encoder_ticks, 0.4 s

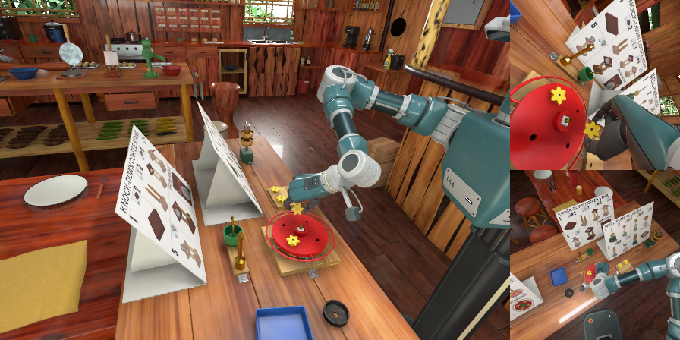R joints 103 19 -110 118 -123 98 -90, 483 -22 109, 4 -43 -90, 100 3 3, 19, tips 15 24 124, 16 70 125, 7 45 63, -10 42 57, -22 42 52. Torso joints 688. Base. Camera 587 576 593, 3 -85 -52, -100 -6 4
3222,2261,795,3389,651,3158,1028,19,15,24,124,16,70,125,7,45,63,-10,42,57,-22,42,52,688,0,0,2048

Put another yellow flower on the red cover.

3207,2341,831,3422,625,3091,1083,4,16,32,123,16,61,123,7,45,62,-10,42,57,-21,42,52,688,0,0,2048
